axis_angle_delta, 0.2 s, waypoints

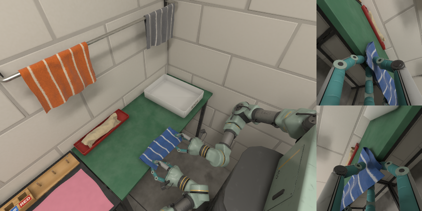R 516 -118 823, 98 0 -19, -19 1 -98, 39, tips 0 -17 147, 22 22 148, -26 22 149. L 515 75 826, 98 0 -18, 18 -1 98, 21, tips 0 17 147, 18 -11 147, -15 -10 147. Base. Camera 255 346 1625, 45 -53 -72, -78 -62 -3

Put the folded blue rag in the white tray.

right position: 0.1 -0.2 0.8; rotation: -0.03 -0.98 -0.18 1.0; gripper: 2.0; thumb: 0.0 0.8 0.0; index: -0.6 -1.3 -0.2; middle: 0.8 -1.2 -0.3
left position: 0.0 0.0 0.4; rotation: -0.22 0.97 0.14 0.5; gripper: 0.0; thumb: 0.0 -0.8 0.0; index: -0.7 0.4 0.0; middle: 0.8 0.5 0.0
base: 0.0 0.0 0.0
